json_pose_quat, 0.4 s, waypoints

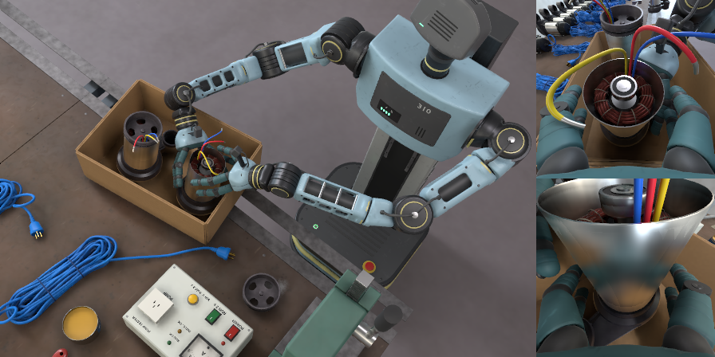R 501 -344 96, 47 75 -47, 88 -45 16, 112, tips 18 -64 131, 19 66 131, -19 66 131, -19 -63 131. L 495 -312 161, 23 -85 -47, -97 -19 -14, 112, tips 19 65 131, 19 -65 131, -19 -65 131, -19 65 131. Camera 1054 205 1506, -41 -25 -87, -63 77 7
{"right": {"position": [0.501, -0.344, 0.096], "rotation": [0.209, -0.708, -0.483, -0.471], "gripper": 0.112, "thumb": [0.018, -0.064, 0.131], "index": [0.019, 0.066, 0.131], "middle": [-0.019, 0.066, 0.131], "ring": [-0.019, -0.063, 0.131]}, "left": {"position": [0.495, -0.312, 0.161], "rotation": [0.278, 0.639, -0.572, 0.432], "gripper": 0.112, "thumb": [0.019, 0.065, 0.131], "index": [0.019, -0.065, 0.131], "middle": [-0.019, -0.065, 0.131], "ring": [-0.019, 0.065, 0.131]}}

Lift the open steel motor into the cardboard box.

{"right": {"position": [0.498, -0.348, 0.102], "rotation": [0.211, -0.707, -0.481, -0.473], "thumb": [0.018, -0.065, 0.131], "index": [0.019, 0.065, 0.131], "middle": [-0.019, 0.065, 0.131], "ring": [-0.019, -0.065, 0.131]}, "left": {"position": [0.494, -0.306, 0.164], "rotation": [0.278, 0.640, -0.572, 0.432], "gripper": 0.107, "thumb": [0.019, 0.059, 0.131], "index": [0.019, -0.058, 0.131], "middle": [-0.019, -0.059, 0.131], "ring": [-0.019, 0.059, 0.131]}}
